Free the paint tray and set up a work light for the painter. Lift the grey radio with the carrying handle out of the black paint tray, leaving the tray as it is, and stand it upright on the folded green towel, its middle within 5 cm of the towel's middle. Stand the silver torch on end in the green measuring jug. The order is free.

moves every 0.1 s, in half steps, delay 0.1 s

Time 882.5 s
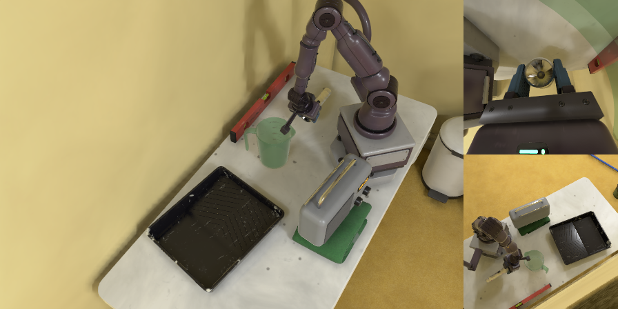C551 R545776513528587540417500556044e547660492

hold
hold
hold
hold
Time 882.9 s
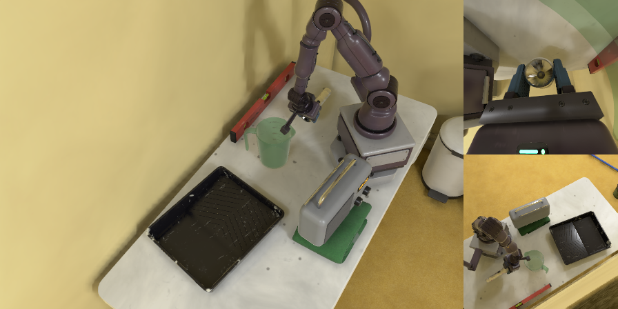C551 R545776513528587540417500556044e547660492

hold
hold
hold
hold
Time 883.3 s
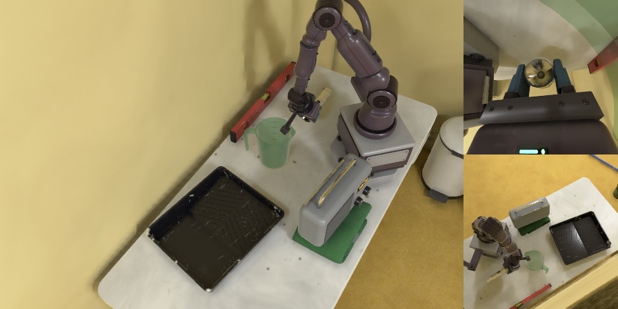C551 R545776513528587540417500556044e547660492

hold
hold
R490480493495496507500
R481458488490492513500
